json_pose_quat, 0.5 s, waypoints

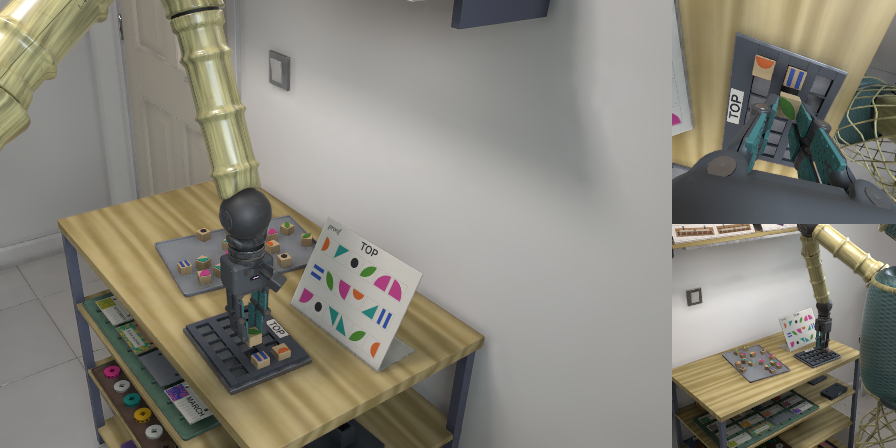R 461 -453 78, 1 0 -100, -83 55 0, 25. Base. Camera -412 -933 825, 83 30 -47, 36 -93 4
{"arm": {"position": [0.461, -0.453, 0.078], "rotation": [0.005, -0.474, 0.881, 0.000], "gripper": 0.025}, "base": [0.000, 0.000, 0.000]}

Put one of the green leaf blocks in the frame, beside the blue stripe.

{"arm": {"position": [0.458, -0.456, 0.071], "rotation": [0.000, -0.468, 0.884, -0.001], "gripper": 0.015}}
